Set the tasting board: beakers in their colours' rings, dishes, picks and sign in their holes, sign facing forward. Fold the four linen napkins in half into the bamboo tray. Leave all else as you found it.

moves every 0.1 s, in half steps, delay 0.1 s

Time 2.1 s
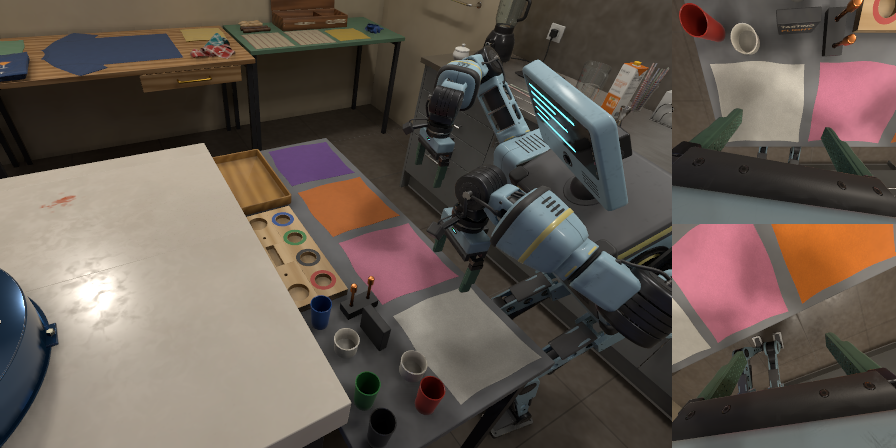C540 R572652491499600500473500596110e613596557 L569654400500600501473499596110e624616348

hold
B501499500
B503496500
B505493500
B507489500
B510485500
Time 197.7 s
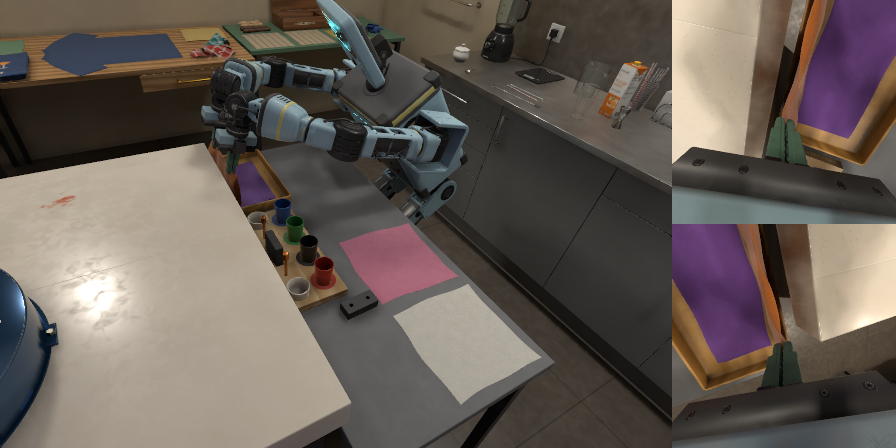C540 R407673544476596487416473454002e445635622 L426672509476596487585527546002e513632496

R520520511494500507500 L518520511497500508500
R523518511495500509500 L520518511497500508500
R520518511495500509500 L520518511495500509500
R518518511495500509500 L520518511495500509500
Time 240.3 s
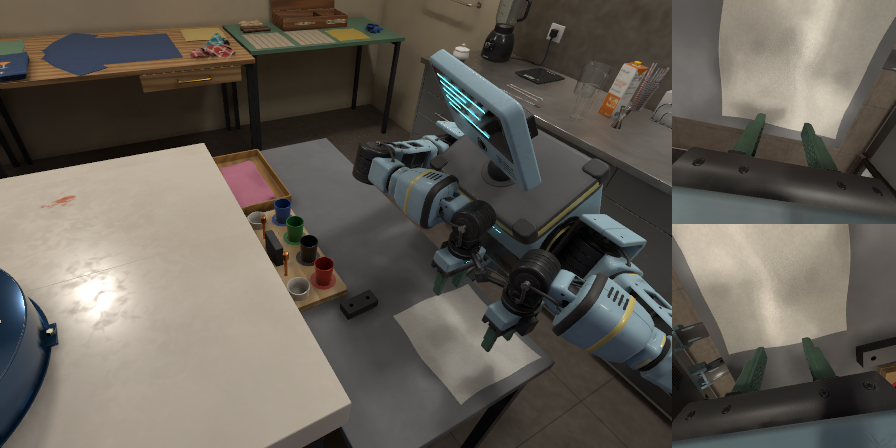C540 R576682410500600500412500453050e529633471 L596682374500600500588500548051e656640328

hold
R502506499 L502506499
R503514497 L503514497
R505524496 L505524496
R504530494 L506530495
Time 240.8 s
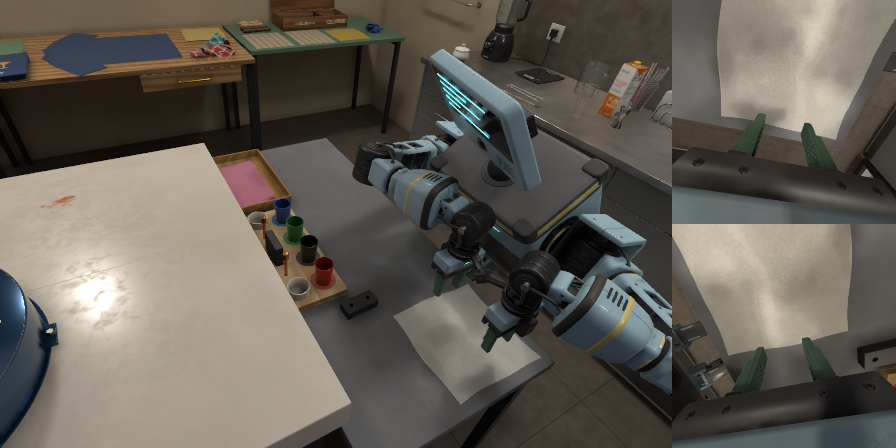C540 R577683410500600500412500453050e529634470 L596683374500600500588500548051e657641328

R504538494500498500500 L506538495
R505542496 L505542496
R503540497 L503540497501500502500
R502536499 L501536497
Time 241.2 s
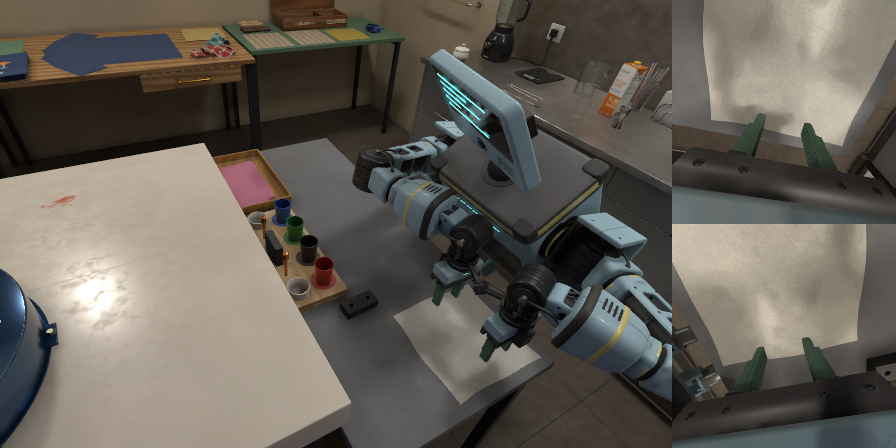C540 R578691408500600500412500452050e530638469 L597691373500600500588500548051e659644328

R502530499499500498500 L502530499
R500526500 L501524502
R500518500 L500520500
R500512500 L500514500
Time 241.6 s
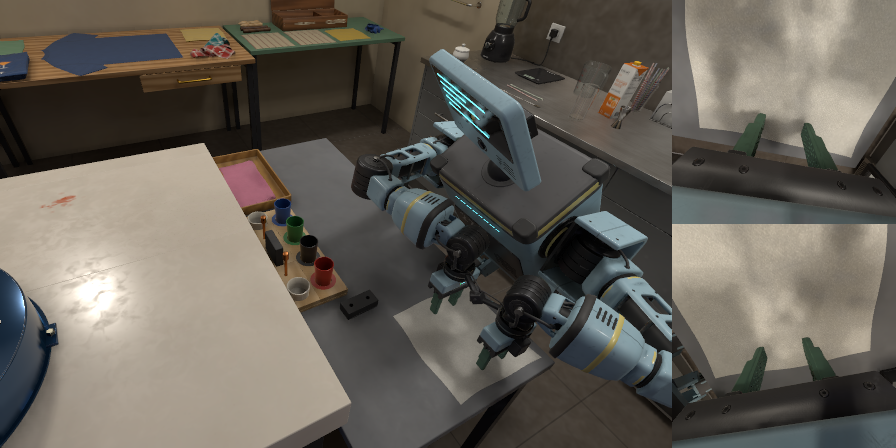C540 R578698408500600500412500452050e529643468 L597698372500600500588500548051e661647328

R500508500 L500506500
L500502500
hold
hold
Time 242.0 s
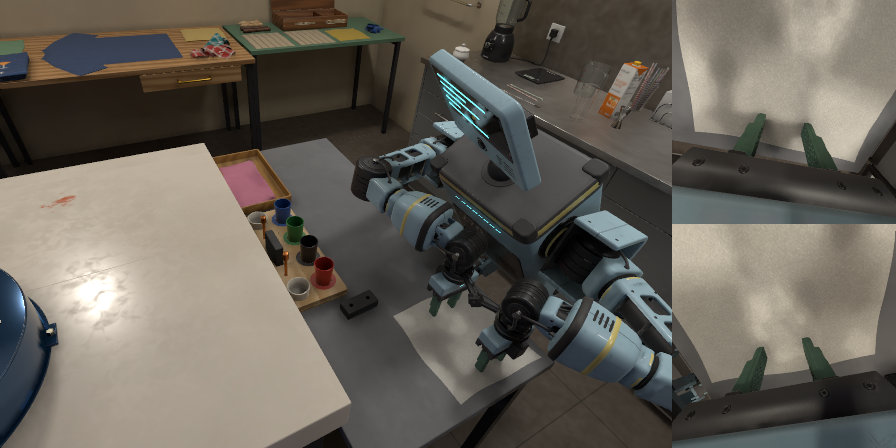C540 R578700408500600500412500452050e529644468 L597700372500600500588500548051e661648328

hold
R500502500 L500502500
R500504500 L500504500
R500506500 L500504500
R500506500 L500504500
R500506500 L500506500
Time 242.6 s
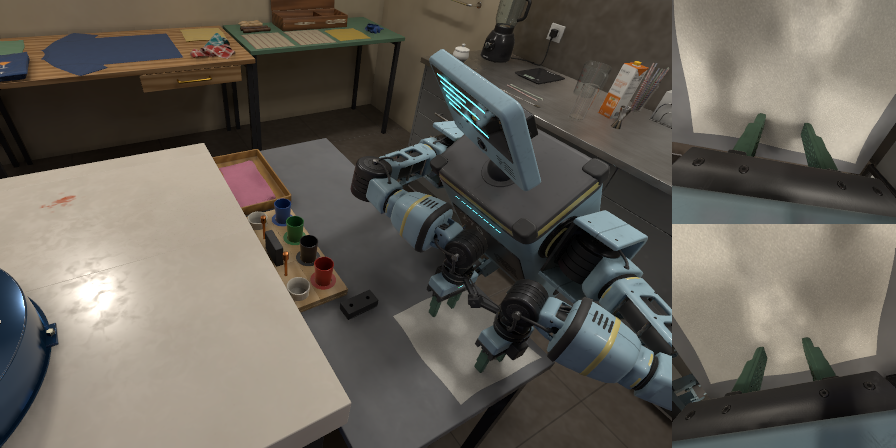C540 R578701408500600500412500452050e529644468 L597701372500600500588500548051e661648328

R500506500500500500493 L500506500500500500494
R500508500 L500506500
R500506500
hold
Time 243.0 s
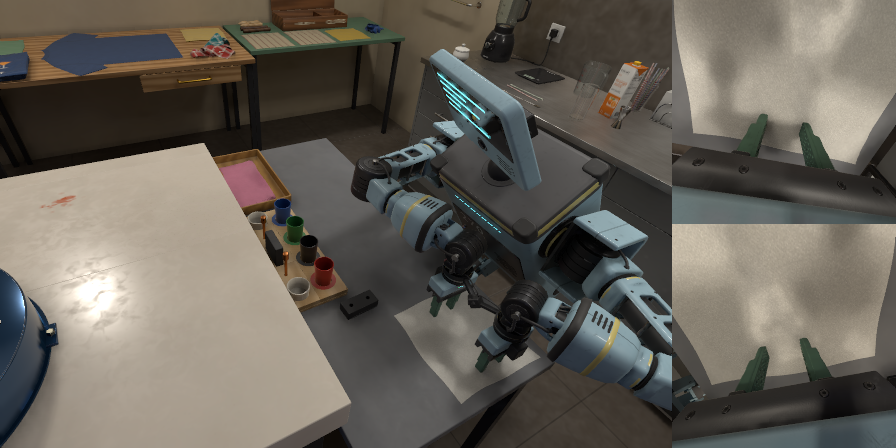C540 R578701408500600500412500452044e529644468 L597701372500600500588500548046e661648328

R500506500500500500495 L499504498500500500493
hold
R500506500502500499493 L499504498500500500494
hold
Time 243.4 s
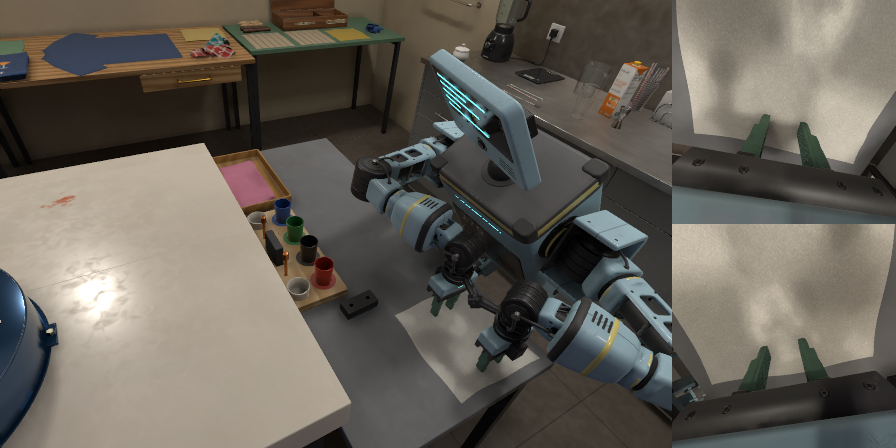C540 R578701408500600499412500452034e529644468 L597701372500600500588500548034e661648328

R500506500500500500495 L500506500500500500495
hold
R501506502502500499494 L500504500500500500493
hold
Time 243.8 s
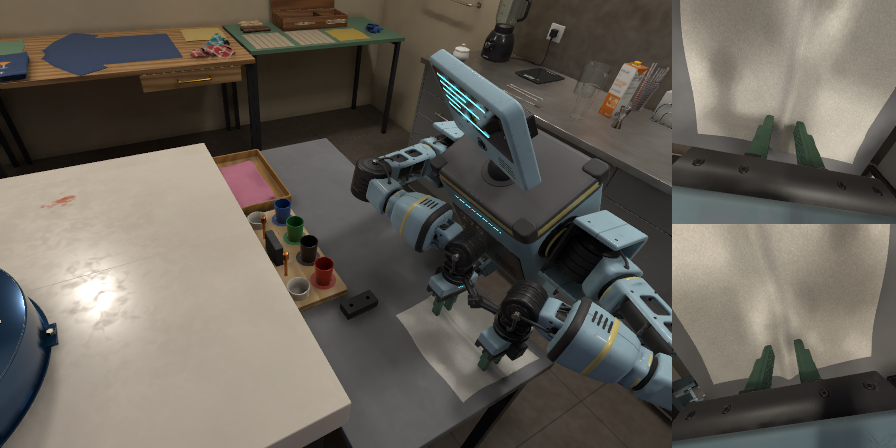C540 R578701408500600499412500452024e529644468 L597701372500600500588500548024e661648328

R500506500500500500495 L499504498500500500495
hold
R500506500502500499493 L500506500500500500494
hold
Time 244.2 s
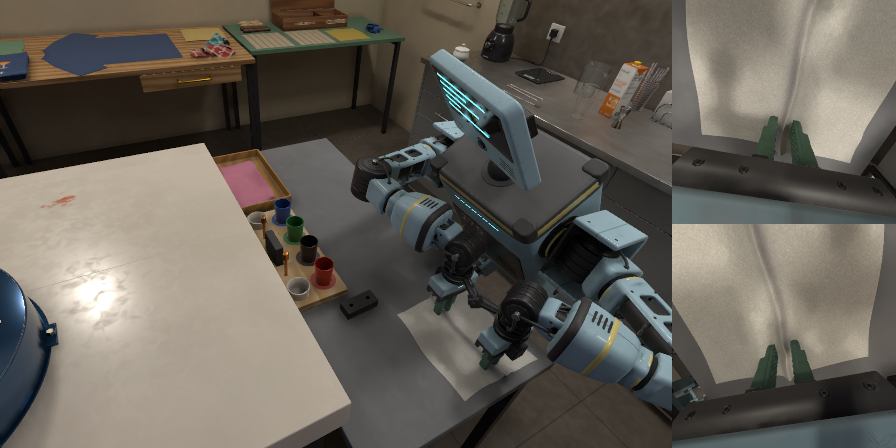C540 R578701408500600499412500452014e529644468 L597701372499600500588500548014e661648328

R500506500500500500496 L499504498499500498496
hold
R501506502502498499497 L500506500500500500496
hold
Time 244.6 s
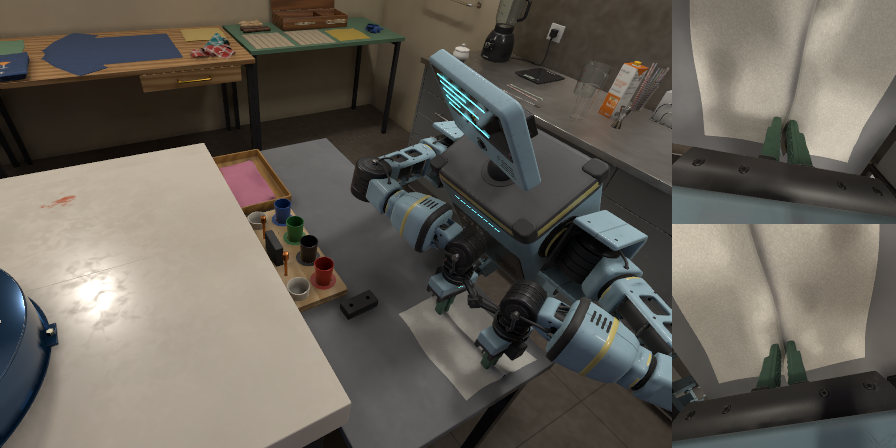C540 R578701408500600499412500452005e529644468 L597701372500600500588500548004e660648328

R500506500501500502495
L500504500500500500495
hold
hold
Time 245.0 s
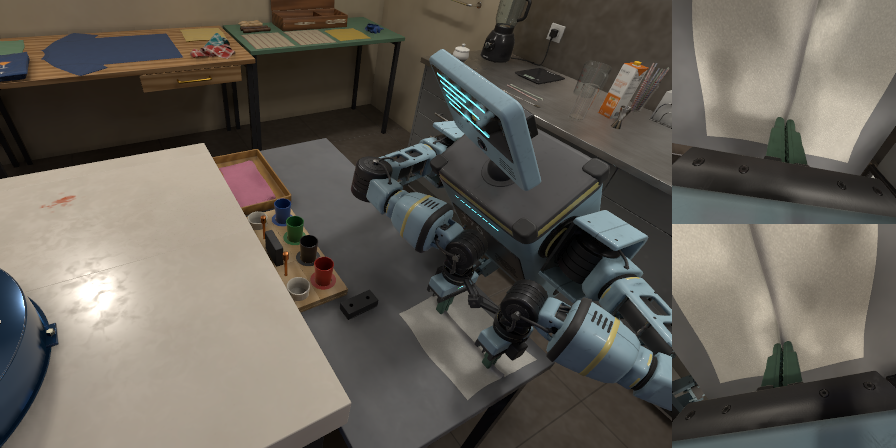C540 R578701408500600500412499452002e529644468 L597701372499600500588501548002e661648328

hold
L500506500
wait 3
L499504498
hold
hold
R500498500 L500498500
R500492500502500499500 L500490500
R500480500 L500480500
R501470502 L500470500
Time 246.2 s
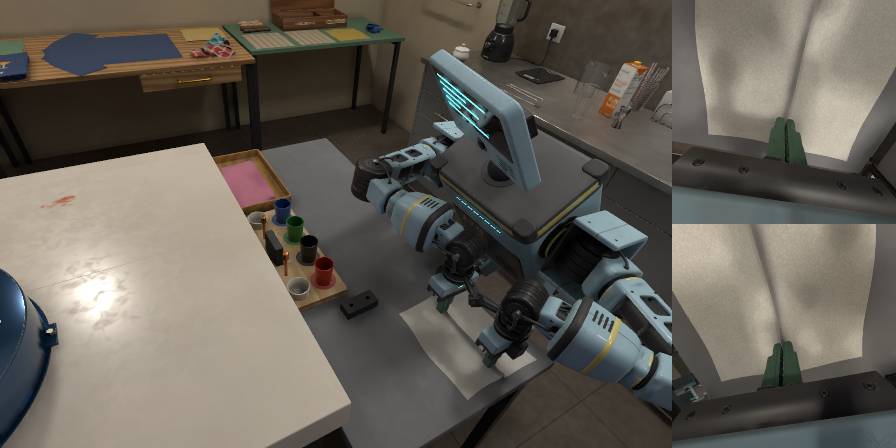C540 R578700408500600500412500452002e529644468 L597700372500600500588501548002e661648328

R500464500 L500462500
R500458500 L498458501501500497500
R500450500 L498450501
R498442501 L500444500
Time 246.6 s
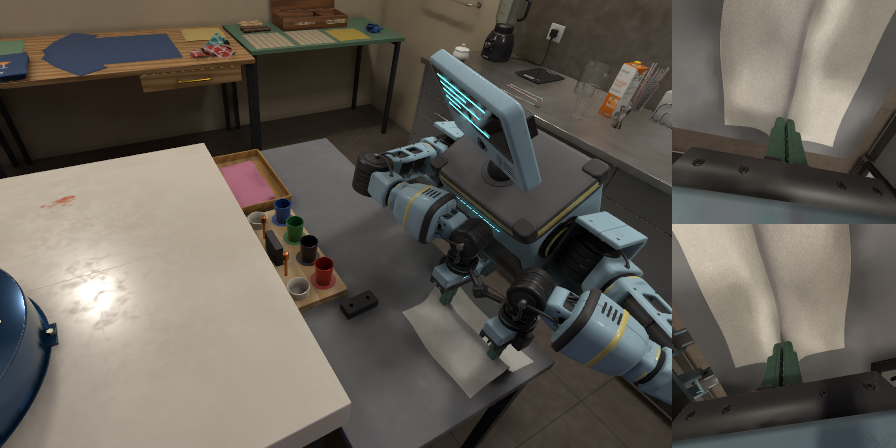C540 R578691408500600500412500452002e530640468 L597691373500600500588500548002e660646328

R500438500 L500438500
R500436500e508464503 L500436500
R498436501e509460505 L498436501e488470503
R496436502e507464506 L495438504e485466505
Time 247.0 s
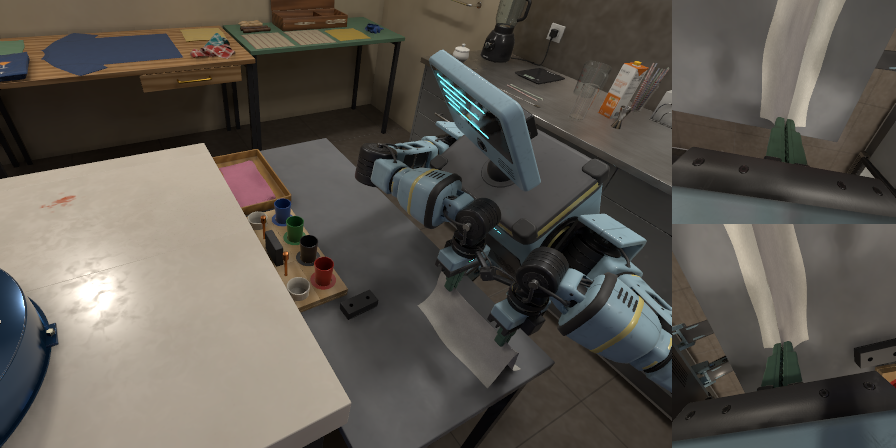C540 R578677408500600500412500452002e531633469 L597677373500600500588500548002e658641328

R489442514e500470513 L486442513
R477454526e488478526 L477452526
R464468536 L467468537498500501500
R459484545500500500500 L459484545
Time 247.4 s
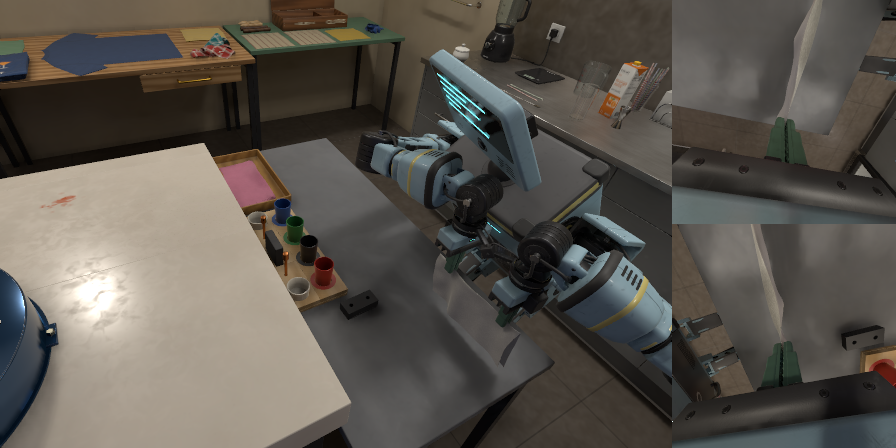C540 R574665412500600500412500452002e530626472 L594665377500600500588500548002e652634329

R456492549499500503500e467494553 L456492549499500503500
R456496549e472474564 L456496549
R458496548e474480563 L456496549
R458494548e474496558 L456496549499500503500
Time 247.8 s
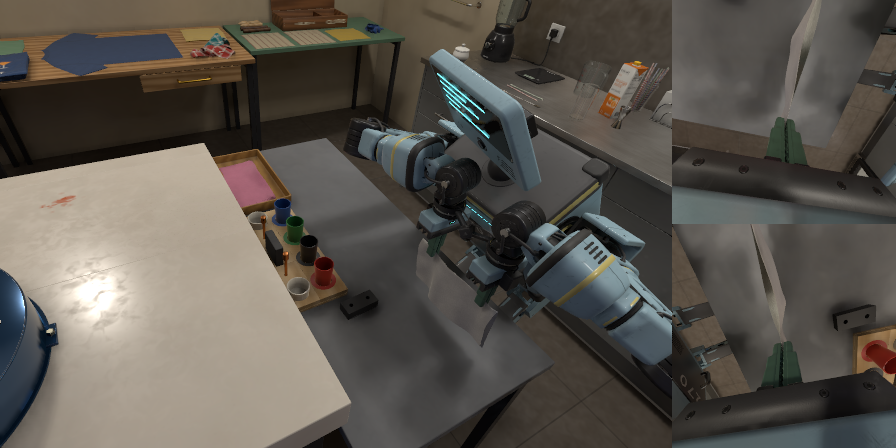C540 R565664423499600499412499452002e523624484 L584663387499600499588501548002e637628332

R456496549501500502500e472506559 L456496549
R456496549499500503500e476506557 L456496549
R458496548e478506558 L457496546501500502500
R460496547e483506554 L459496545499500503500
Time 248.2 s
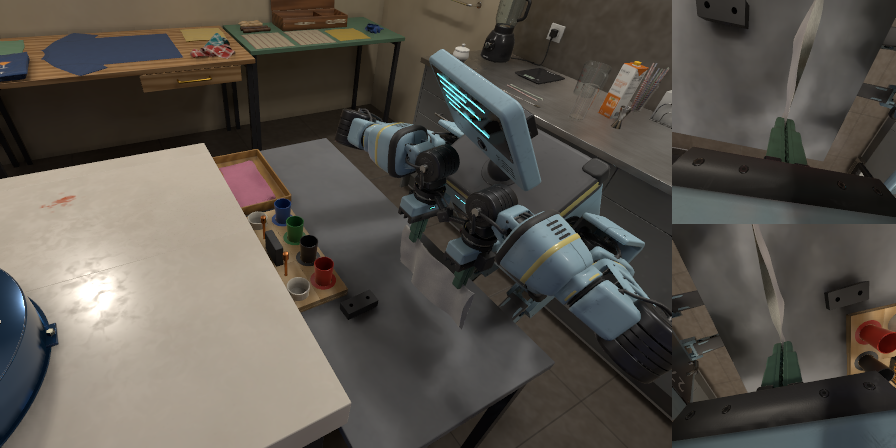C540 R555663434498600498412497452002e518624497 L574662398498600498588502548002e623624338

R464496541501500502500 L462496542
R467496537 L465496538
R469496534 L469498534501500502500
R472496530 L474498530
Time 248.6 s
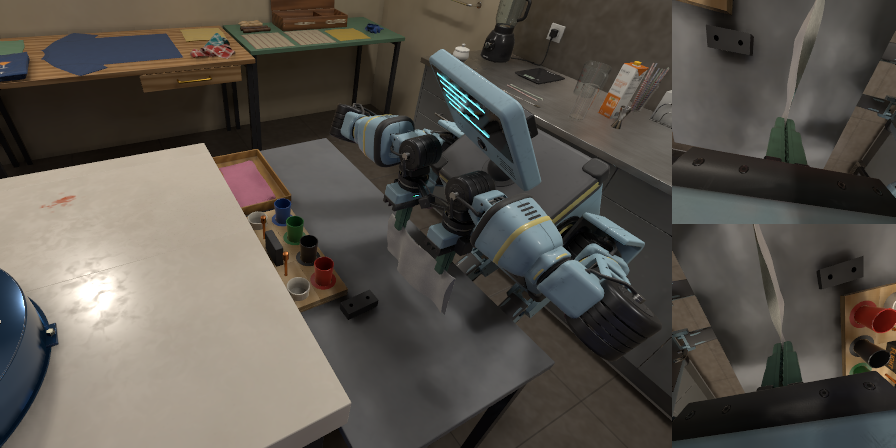C540 R547662443497600498412497452002e514626508 L566662407497600498588503548002e612621345

R477498526499500503500 L477498526499500503500
R480498523e500490538 L480498524
R482498519e503484531 L485498520
R488498517e504486527 L487498515
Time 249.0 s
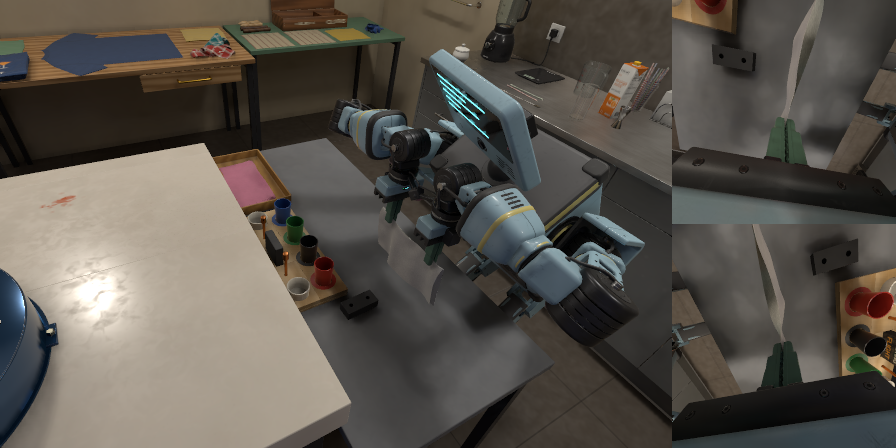C540 R542661448496600498412495452002e513626517 L561661413496600497587505548002e605619350

R490500511e502492519 L489500509
R493498508 L493500508
L495500504
hold
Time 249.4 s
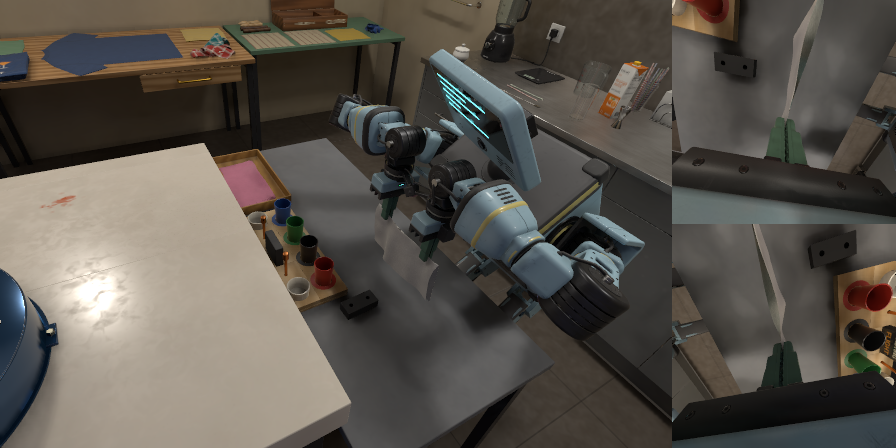C540 R540661451496600498412495452002e514624521 L559661415496600497587505548002e603619352

hold
hold
hold
B500498500
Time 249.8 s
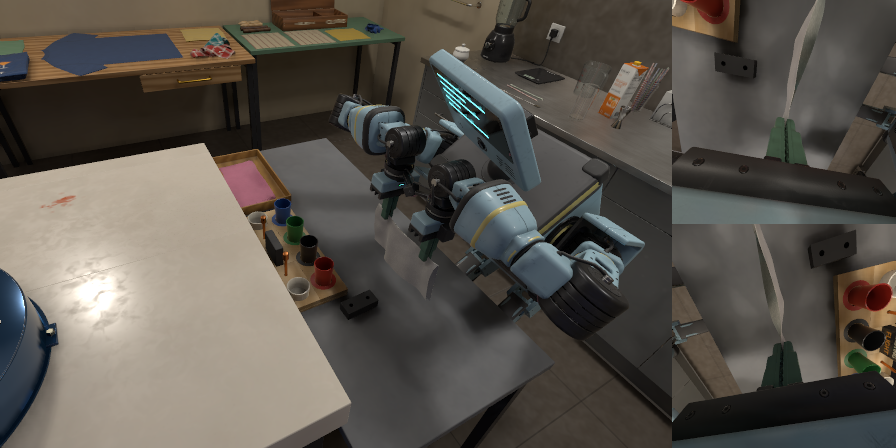C540 R540661451496600498412495452002e514624521 L559661415496600497587505548002e603619352

B500496500
B500494500
B500491500
B500488500
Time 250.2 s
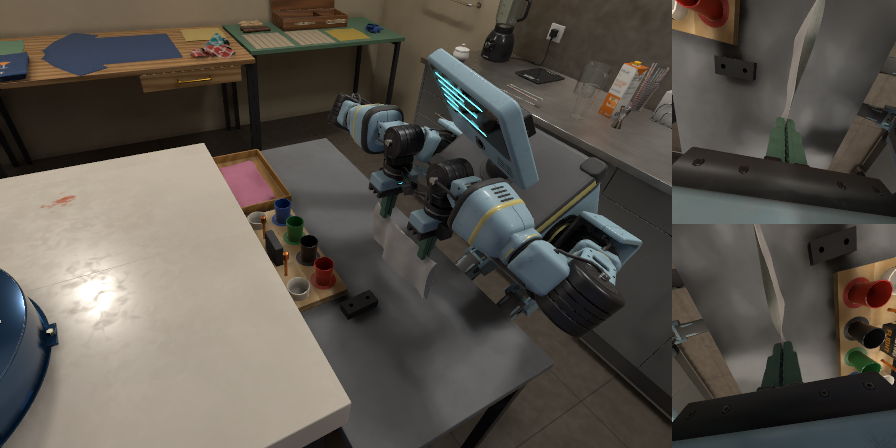C540 R539661452496600498412495452002e513624522 L558661417496600497587505548002e602619354

B500486500
B500484500
B500482500
B500480501
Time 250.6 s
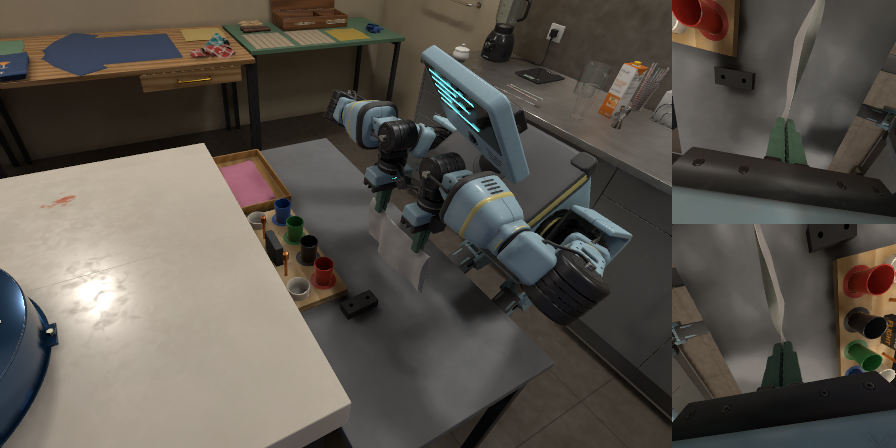C540 R536661458496600498412495452002e510624528 L555661422496600497587505548002e599619359

B501478501
B501476500
B500474500
B500473500
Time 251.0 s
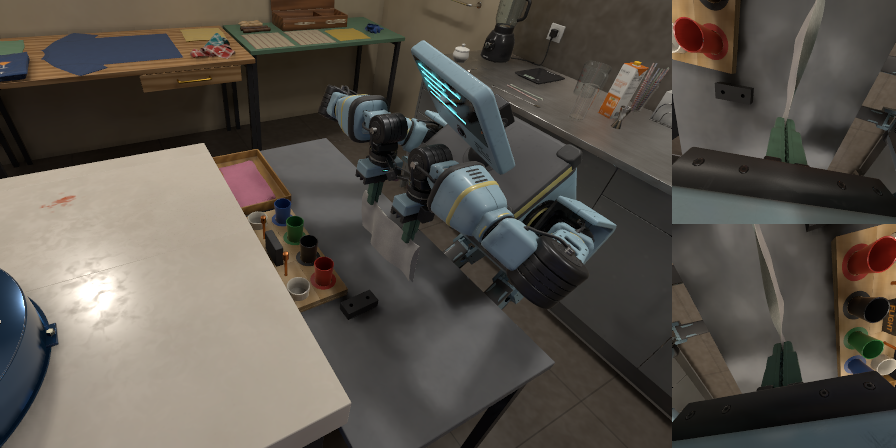C540 R531661467496600498413495452002e505624536 L550661431496600497587505548002e594619367

B500471500
B500469500
R498502501 B500467501
B500466501
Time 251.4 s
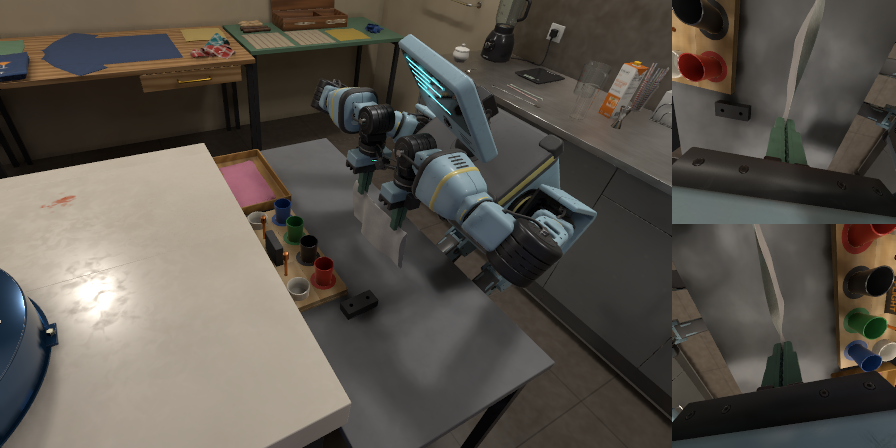C540 R525661478496600498413495452002e499624547 L544661443496600497587505548002e588619379

B500465500
B501464500
B501463500
B500462501
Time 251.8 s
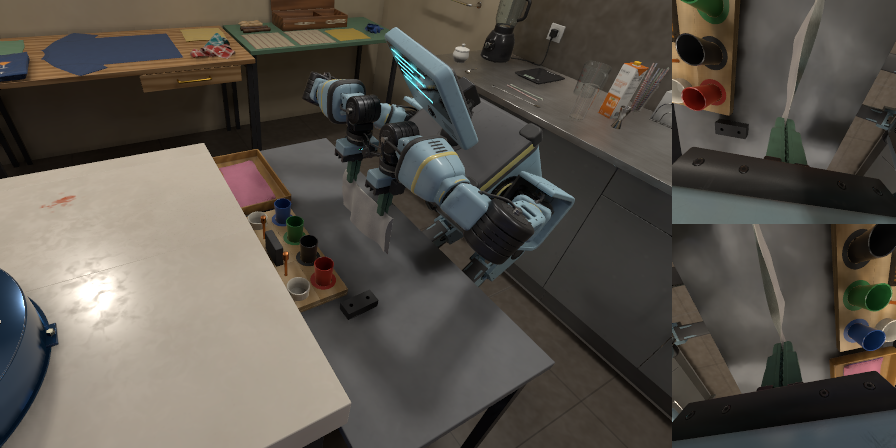C540 R517661492496600498413495452002e491624561 L536661456496600497587505549002e581619392

B500462501
B500461500
L500500500 B500461500
B501461501
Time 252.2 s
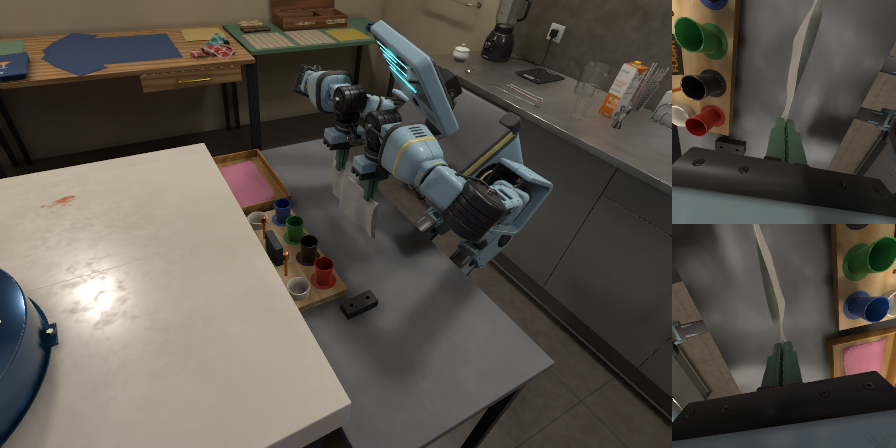C540 R509661507496600498413495451002e483624575 L528661471496600497587505549002e573619407

B501460501
B500460500
B500461500
B500461500
